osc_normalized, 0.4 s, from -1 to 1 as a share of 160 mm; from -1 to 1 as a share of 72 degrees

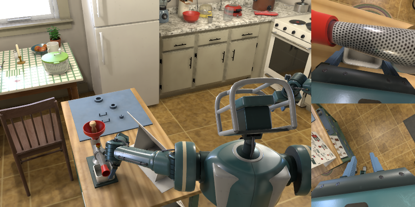R 436 -237 463, 42 7 -91, 15 -99 0, 40. L 418 596 45, -17 40 -90, 91 41 1, 98. Base. Camera -763 275 1248, 84 4 -54, 5 -100 0

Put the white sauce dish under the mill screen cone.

[0.000, 0.000, 0.000, 0.000, 0.000, 0.000, 0.28, 0.000, 0.000, 0.000, 0.000, 0.000, 0.000, -0.99, 0.000, 0.000, 0.000]
